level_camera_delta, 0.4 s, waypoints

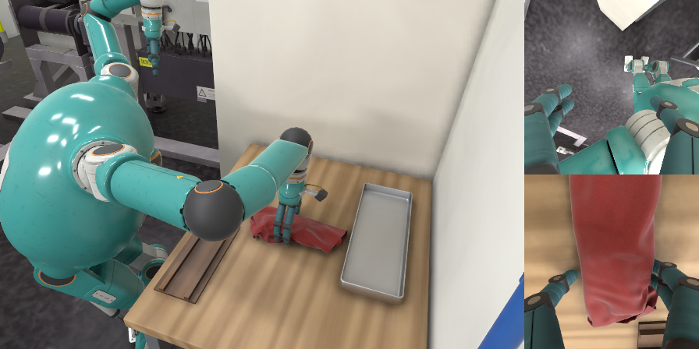R 76 686 709, 0 100 0, -37 0 -93, 94, tips 0 -56 146, 12 55 147, -12 56 147. L -344 482 1230, -9 99 -3, 25 -1 -97, 106, tips 0 62 145, 12 -61 146, -12 -61 146. Base. Camera 1583, 1 60 80, 100 -1 0

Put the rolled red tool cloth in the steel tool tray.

R500500500500500500476t500509500i500482500m500482500 L500500500500500500501t500501500i500501500m500500500 B500500500
